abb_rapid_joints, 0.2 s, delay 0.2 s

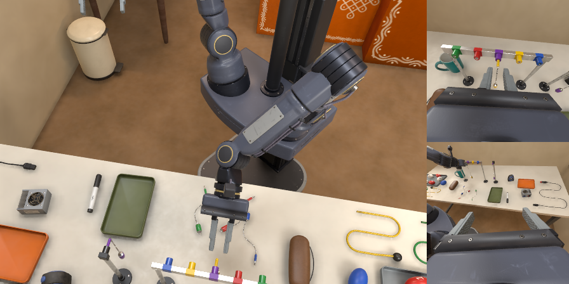R joints 24 -2 -29 84 45 97 76, 357 -412 402, 55 67 -50, 77 -64 -1, 110. L joints -3 23 0 111 70 -47 118, 576 326 225, 70 50 -50, 58 -81 0, 24. Torso joints 493. Camera 783 521 1090, -39 -41 -83, -72 69 0
T_ROB_R: MoveAbsJ [24.0,-2.1,-29.3,84.5,44.9,97.2,75.8], vmax, fine, tool0;
T_ROB_R: g_MoveTo 110.0;
T_ROB_L: MoveAbsJ [-3.0,23.4,0.2,110.7,70.0,-46.7,118.1], vmax, fine, tool0;
T_ROB_L: g_MoveTo 23.7;
Set_torso [492.9];

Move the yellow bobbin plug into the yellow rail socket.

T_ROB_L: MoveAbsJ [-1.1,26.0,-0.7,106.8,69.0,-44.1,117.4], vmax, fine, tool0;
